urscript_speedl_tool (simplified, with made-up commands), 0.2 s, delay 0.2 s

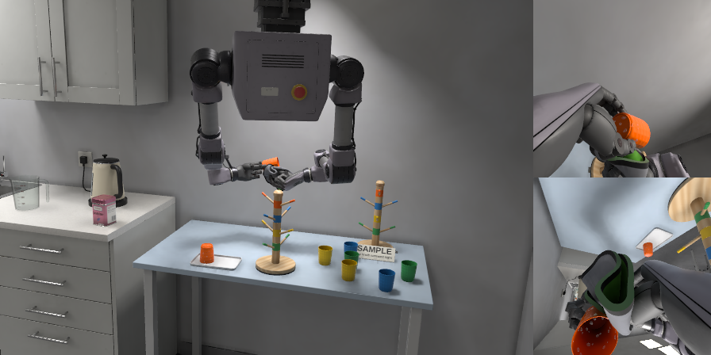R 41 440 2010, -86 -33 38, -47 81 -35, 4, tips 14 38 123, 21 58 126, 5 57 125, -12 43 56, -28 40 51. L 9 409 2052, 96 -20 -20, -22 -10 -97, 42, tips 15 -18 124, 23 -75 125, 5 -75 126, -12 -43 56, -28 -40 50. Base. Camera 1568, 1 22 98, 100 -3 0

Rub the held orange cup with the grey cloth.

right: speedl(in_tool([-0.017, -0.012, -0.016, 0.00, 0.23, 0.27]), a=5)
right: rq_move(255)
right: set_thumb([0.000, 0.000, 0.000])
right: set_index([0.000, 0.000, 0.000])
right: set_middle([0.000, 0.000, 0.000])
right: set_ring([0.000, 0.000, 0.000])
right: set_little([0.000, 0.000, 0.000])
left: speedl(in_tool([-0.001, -0.004, 0.000, -0.01, -0.03, 0.12]), a=5)
left: rq_move(182)
left: set_thumb([0.000, 0.000, 0.000])
left: set_index([0.000, 0.000, 0.000])
left: set_middle([0.000, 0.000, 0.000])
left: set_ring([0.000, 0.000, 0.000])
left: set_little([0.000, 0.000, 0.000])
set_base([0.000, 0.000, 0.00])
